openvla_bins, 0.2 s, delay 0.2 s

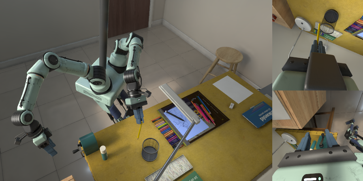R -410 290 927, 33 77 55, -48 -36 80, 50. L 19 151 930, 19 98 7, 82 -20 53, 7. Camera 1015, 2 -68 -73

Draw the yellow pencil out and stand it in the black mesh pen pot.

128 128 128 128 128 128 137 136 128 127 124 145 122 0
